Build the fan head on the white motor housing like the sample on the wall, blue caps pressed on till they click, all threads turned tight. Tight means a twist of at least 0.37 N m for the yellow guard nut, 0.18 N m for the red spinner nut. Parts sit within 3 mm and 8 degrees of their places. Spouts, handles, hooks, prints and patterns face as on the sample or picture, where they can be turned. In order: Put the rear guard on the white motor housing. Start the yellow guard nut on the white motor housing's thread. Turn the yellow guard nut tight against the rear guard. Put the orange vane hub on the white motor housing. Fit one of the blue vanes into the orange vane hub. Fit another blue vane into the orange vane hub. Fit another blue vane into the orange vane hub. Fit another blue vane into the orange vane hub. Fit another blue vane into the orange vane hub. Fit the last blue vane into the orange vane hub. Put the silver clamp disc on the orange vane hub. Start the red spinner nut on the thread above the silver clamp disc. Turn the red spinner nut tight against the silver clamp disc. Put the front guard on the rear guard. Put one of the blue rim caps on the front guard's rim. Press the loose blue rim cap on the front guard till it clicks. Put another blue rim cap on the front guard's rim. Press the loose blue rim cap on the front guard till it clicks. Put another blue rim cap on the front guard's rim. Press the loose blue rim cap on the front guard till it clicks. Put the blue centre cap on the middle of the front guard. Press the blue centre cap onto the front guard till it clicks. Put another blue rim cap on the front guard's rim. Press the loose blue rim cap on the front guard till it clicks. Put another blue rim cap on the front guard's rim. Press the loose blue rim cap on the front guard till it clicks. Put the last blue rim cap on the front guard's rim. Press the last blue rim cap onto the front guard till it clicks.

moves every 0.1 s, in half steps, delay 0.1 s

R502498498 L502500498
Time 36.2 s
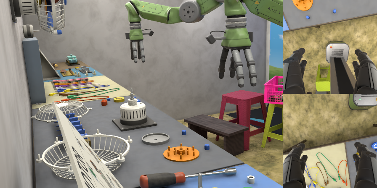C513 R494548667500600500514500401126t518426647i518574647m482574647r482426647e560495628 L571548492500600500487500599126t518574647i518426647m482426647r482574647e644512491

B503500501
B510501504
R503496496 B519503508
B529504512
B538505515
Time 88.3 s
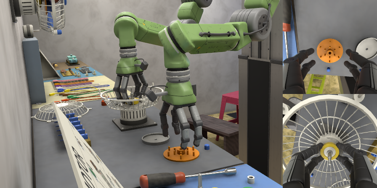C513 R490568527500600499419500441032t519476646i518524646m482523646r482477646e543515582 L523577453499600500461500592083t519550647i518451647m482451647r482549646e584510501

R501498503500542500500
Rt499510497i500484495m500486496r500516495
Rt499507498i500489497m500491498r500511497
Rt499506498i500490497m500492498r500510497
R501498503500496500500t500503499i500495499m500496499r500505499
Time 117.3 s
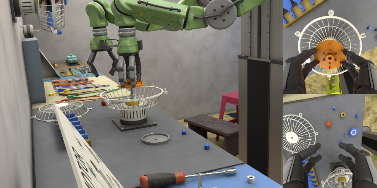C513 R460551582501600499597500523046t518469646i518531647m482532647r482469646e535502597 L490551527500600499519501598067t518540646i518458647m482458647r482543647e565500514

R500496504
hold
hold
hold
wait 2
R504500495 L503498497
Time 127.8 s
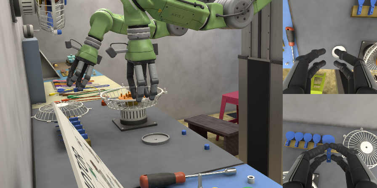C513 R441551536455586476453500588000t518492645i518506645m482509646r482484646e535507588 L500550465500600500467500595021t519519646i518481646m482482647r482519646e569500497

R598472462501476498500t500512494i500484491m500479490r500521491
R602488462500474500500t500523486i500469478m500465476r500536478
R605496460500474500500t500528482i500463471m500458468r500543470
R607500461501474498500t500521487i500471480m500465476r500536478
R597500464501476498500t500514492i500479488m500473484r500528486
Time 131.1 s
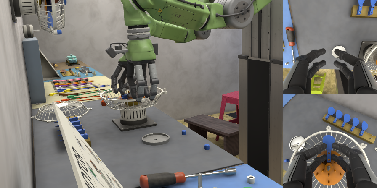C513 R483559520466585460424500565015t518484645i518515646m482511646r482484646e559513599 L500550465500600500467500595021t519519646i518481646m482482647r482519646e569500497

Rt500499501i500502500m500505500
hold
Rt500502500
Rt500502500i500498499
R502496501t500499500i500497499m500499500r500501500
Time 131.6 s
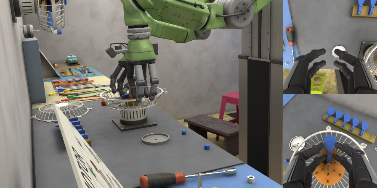C513 R483559520466585460424500565025t518480646i518520647m482518646r482482646e559513599 L500550465500600500467500595021t519519646i518481646m482482647r482519646e569500497

R502484501t500500501i500499500m500501500r500499500
R499470502i500501500
R497452501501502498500t500501500i500501500r500498500
R489446502501504498500
R468456505501510498500
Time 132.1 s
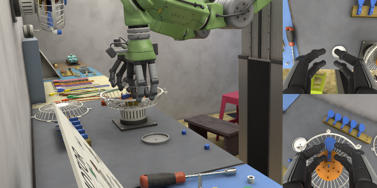C513 R482552520466585460424501566023t518480647i518520646m482519646r482481647e559512598 L500550465500600500467500595021t519519646i518481646m482482647r482519646e569500497

R445476509501516498500
R423490511503524497500
R408496512503528497500
R401498514503530499500
R400500516502532501500
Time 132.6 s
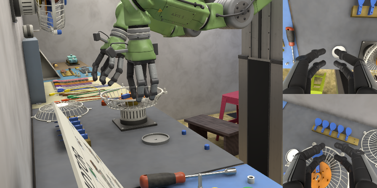C513 R464548522462587468437501578023t518481646i518519646m482519646r482481647e549509590 L500550465500600500467500595021t519519646i518481646m482482647r482519646e569500497

R403506514502532501500
R409518515502530501500
R419542512499526502500
R429564512499522502500
R445580509499518502500
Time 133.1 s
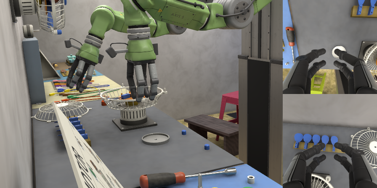C513 R440554526456587480459501591023t518481646i518519646m482519646r482481647e533505582 L500550465500600500467500595021t519519646i518481646m482482647r482519646e569500497

R459580506500514504500
R477566504
R490542503499504502500
R499520504
hold
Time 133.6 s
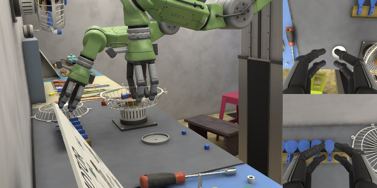C513 R432569527453587484468500595023t518481646i518519646m482519646r482481647e526504578 L500550465500600500467500595021t519519646i518481646m482482647r482519646e570500497

R504500501
hold
hold
R502502501
R502518501
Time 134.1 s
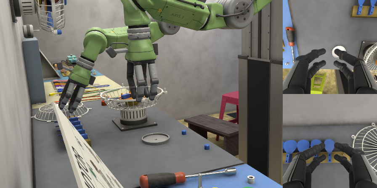C513 R432570527453587484468500595023t518481646i518519646m482519646r482481647e526504579 L500550465500600500467500595021t519519646i518481646m482482647r482519646e569500497

R502536501
R502540501
R502534501
R500518500499502502500
hold
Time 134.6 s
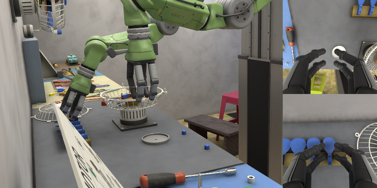C513 R432578527453587484468500595023t518481646i518519646m482519646r482481647e525505578 L500550465500600500467500595021t519519646i518481646m482482647r482519646e569500497

hold
R503498503
hold
Rt500502500i500498500m500498500r500502500
Rt500504500i500496500m500496500r500504500
Rt500504500i500496500
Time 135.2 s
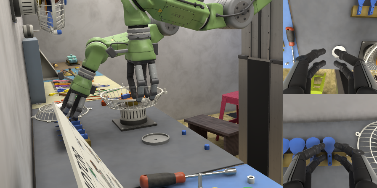C513 R432579527453587484468500595022t518481646i518519646m482519646r482481646e525505577 L500550465500600500467500595021t519519646i518481646m482482647r482519646e569500497

Rt500504500i500496500m500496500r500505500
Rt500504500i500496500m500496500r500505500
Rt500504500i500496500m500496500
Rt500504500i500496500m500496500r500505500
Rt500504500i500495500m500496500r500499500
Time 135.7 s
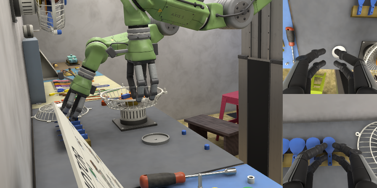C513 R432579527453587484468500595010t518487646i518514646m482513646r482487647e525505577 L500550465500600500467500595021t519519646i518481646m482482647r482519646e569500497

Rt500504500i500495500m500501500r500499500
Rt500504500i500495500
Rt500504500i500495500
Rt500502499i500496498m500495498r500505498
Rt500511494i500483491m500480491r500520491
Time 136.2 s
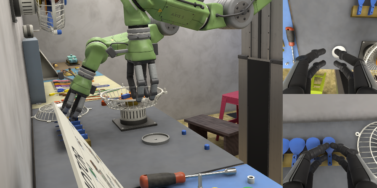C513 R432579527453587484468500595000t518493646i518507647m482513647r482486647e525505578 L500550465500600500467500595021t519519646i518481646m482482647r482519646e569500497

Rt500521487i500469479m500466480r500534480
Rt500516491i500476486m500474486r500527486
Rt500508496i500487493m500483493r500517493
Rt500501499i500497498m500494498r500507498
R502496501t500498500i500501500m500496499r500504499
R502486501
R502470501
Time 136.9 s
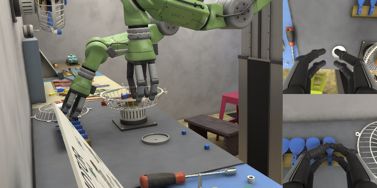C513 R432579527453587484468500595000t518493645i518506645m482511646r482488647e525505577 L500550465500600500467500595021t519519646i518481646m482482647r482519646e569500497

R501452503t500506497i500492496m500488495r500512495
R507438503t500518490i500475485m500471484r500529484
R523420502500506500500t500527482i500463471m500458470r500542470
R542408503500512500500t500521486i500470478m500464476r500536476
R554406503500518500500t500514491i500479486m500473484r500528484
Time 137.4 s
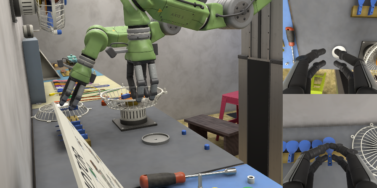C513 R433566527452586485470500595000t518495644i518504644m482510646r482489646e528505579 L500550465500600500467500595021t519519646i518481646m482482647r482519646e569500497

R561416502501520498500t500507495i500488493m500481491r500519491
R570438503501524498500t500500499i500498498m500491496r500509496
R582460503501526498500t500496501i500504502m500496499r500504499
R599482505501530498500
R607492504500534500500e555502514 Le498502499
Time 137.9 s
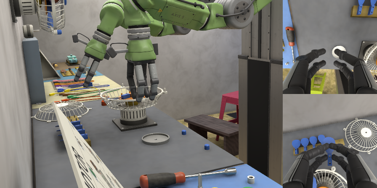C513 R450547528450587493487501599000t518492644i518506644m482511646r482487646e539506582 L500550465500600500467500595021t519519646i518481646m482482647r482519646e569500497

R607498504502536501500t500511495i500485492m500479490r500521490
R599502503503532499500t500523487i500469478m500464477r500536477
R581520505501526498500t500527482i500464471m500458468r500543469
R557532502501518498500t500520488i500472480m500464476r500536477
R533542504501510498500t500513492i500480488m500473484r500528485
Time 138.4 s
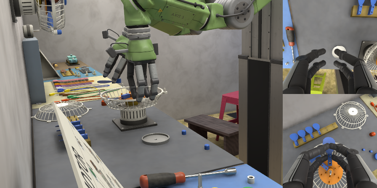C513 R474547529450586507514501599000t518495643i518504643m482510646r482488646e551507586 L501550465500600500467500595021t519519646i518481646m482482647r482519646e569500497

R512538502500504500500t500506496i500489494m500481491r500519491
R503526503t500499500i500499500m500491497r500510497
Rt500495502i500506503m500497499r500504499
hold
Rt500497501i500504501
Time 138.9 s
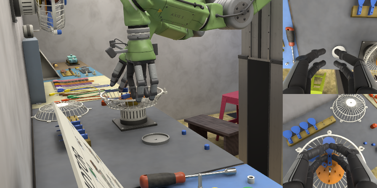C513 R478555529451587509519500598000t518492644i518506644m482511647r482487647e553509587 L500550465500600500467500595021t519519646i518481646m482482647r482519646e569500497

Rt500511495i500485492m500479490r500521490
Rt500523486i500468478m500464477r500536477
R501498503500502500500t500528482i500463471m500457468r500543469
R503500503499506502500t500521487i500471479m500462474r500538475
R502500505497512503500t500514492i500479487m500470482r500530483
